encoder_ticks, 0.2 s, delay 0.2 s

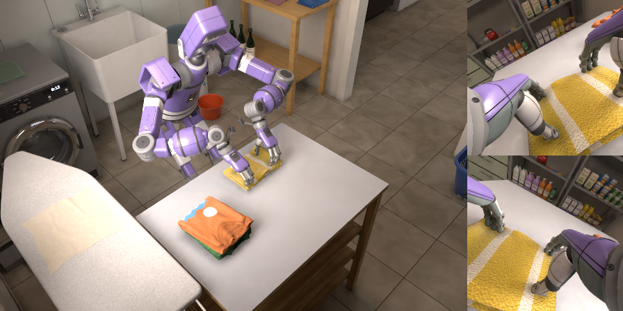R joints 88 50 -60 114 45 -74 61, 557 -151 847, 0 15 -99, 100 0 0, 73, tips 15 3 124, 21 91 126, 4 90 125, -13 91 122. L joints 103 27 -80 109 39 -81 82, 546 -11 848, 1 -16 -99, -100 0 -1, 73, tips 15 -3 124, 21 -90 126, 4 -90 125, -12 -91 121. Torso joints 338. Base. Camera 1480 -1016 2102, -56 49 -67, 68 73 -3
3054,2620,1370,3343,2558,1211,2738,73,15,3,124,21,91,126,4,90,125,-13,91,122,3223,2359,1143,3285,2491,1122,2986,73,15,-3,124,21,-90,126,4,-90,125,-12,-91,121,338,0,0,2048

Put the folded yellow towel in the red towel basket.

3051,2638,1357,3375,2554,1206,2767,73,15,3,124,21,91,125,4,91,125,-13,90,122,3224,2366,1131,3309,2492,1117,3002,73,14,-4,124,21,-91,125,4,-91,125,-13,-91,121,339,0,0,2048
